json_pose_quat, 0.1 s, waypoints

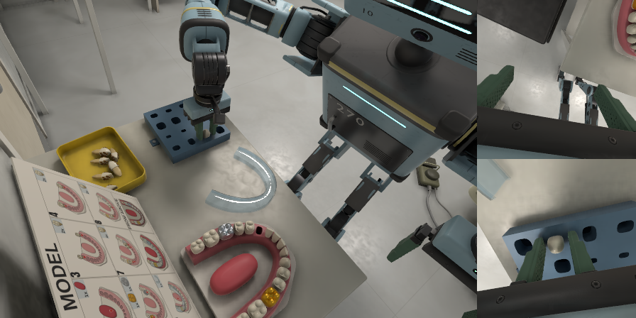R 434 -288 46, 0 0 -100, 99 -14 0, 32. L 462 273 224, 0 0 -100, 0 -100 0, 110. Base. Camera 788 126 644, -48 -38 -79, -73 67 12
{"right": {"position": [0.434, -0.288, 0.046], "rotation": [0.001, 0.754, 0.657, 0.002], "gripper": 0.032}, "left": {"position": [0.462, 0.273, 0.224], "rotation": [0.000, 1.000, 0.000, 0.000], "gripper": 0.110}, "base": [0.000, 0.000, 0.000]}

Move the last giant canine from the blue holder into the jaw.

{"right": {"position": [0.434, -0.288, 0.047], "gripper": 0.000}}
